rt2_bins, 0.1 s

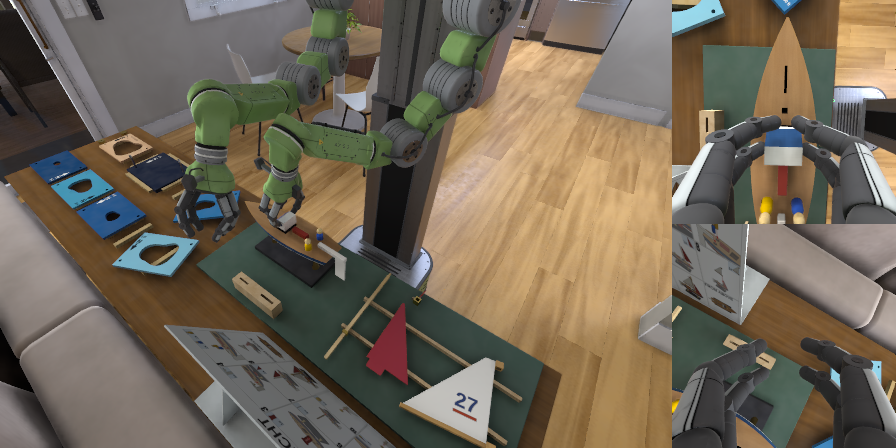R 675 -66 972, 43 10 -90, 49 -86 14, 37, tips 18 -26 147, 18 27 147, -18 26 146, -18 -26 146. L 481 -57 887, 0 -26 -97, -100 0 0, 10, tips 18 15 144, 18 -11 142, -18 -27 147, -18 27 147. Base. Camera 878 447 1452, -56 -45 -70, -62 79 -1

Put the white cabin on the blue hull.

0 128 128 128 128 128 128 181 128 128 128 128 128 128 128 128 128 128 128 128 128 128 127 128 128 128 235 128 128 128 128 128 128 128 128 128 128 128 128 128 128 128
